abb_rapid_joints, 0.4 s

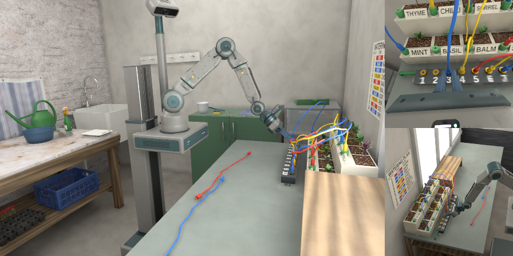R joints -34 44 -15 117 17 -23 6, 634 173 94, 72 4 -69, 5 -100 0, 11. Torso joints 520. Base. Camera 718 -1151 472, -42 88 -23, 91 42 -6
MoveAbsJ [-33.7,43.9,-14.8,116.5,17.0,-23.4,5.6], vmax, fine, tool0;
g_MoveTo 11.5;
Set_torso [520.4];
Set_base [0.0,0.0,0.0];

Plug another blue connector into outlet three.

MoveAbsJ [-35.3,49.2,-16.1,113.2,21.0,-28.4,6.4], vmax, fine, tool0;
g_MoveTo 0.0;
Set_base [0.0,0.1,0.0];
